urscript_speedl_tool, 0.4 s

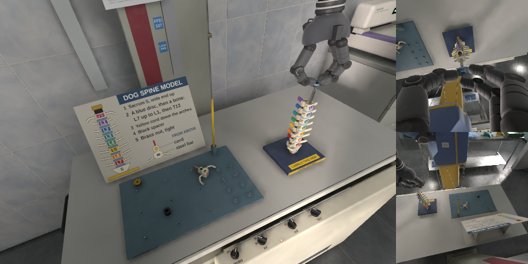R 320 304 514, 8 98 -16, 99 -6 13, 10, tips 0 -19 159, 15 21 161, -15 6 158. Base. Camera 616, -6 67 74, 100 9 0

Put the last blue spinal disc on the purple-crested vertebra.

speedl(in_tool([0.005, -0.002, 0.029, 0.00, 0.00, 0.00]), a=5)
rq_move(255)
set_thumb([0.000, 0.000, 0.000])
set_index([0.000, 0.000, 0.000])
set_middle([0.000, 0.000, 0.000])
set_base([0.000, 0.000, 0.000])
